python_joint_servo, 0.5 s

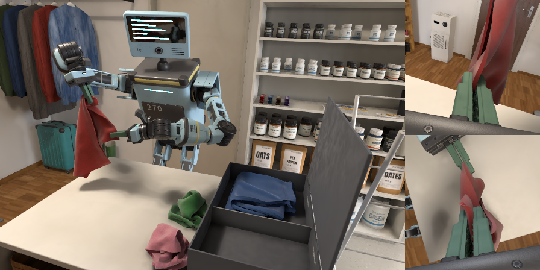R joints 128 25 -76 69 -69 92 -34, 576 -90 1208, 5 43 -90, 100 -9 1, 4. L joints 83 34 -58 91 -62 37 -55, 583 10 1074, 22 -96 -17, -98 -22 -5, 3. Torso joints 444. Base. Camera 1453 667 1467, -90 -28 -35, -31 95 4
right.servo_j([2.226, 0.432, -1.330, 1.203, -1.200, 1.612, -0.601])
right.gripper.move(0.004)
left.servo_j([1.446, 0.585, -1.018, 1.589, -1.079, 0.650, -0.957])
left.gripper.move(0.003)
torso.move(0.444)
base.move(0.000, 0.000, 0.000)

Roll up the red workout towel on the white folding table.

right.servo_j([2.180, 0.509, -1.303, 1.266, -1.201, 1.513, -0.541])
right.gripper.move(0.001)
left.servo_j([1.707, 0.631, -1.171, 1.580, -1.249, 0.783, -0.697])
left.gripper.move(0.000)
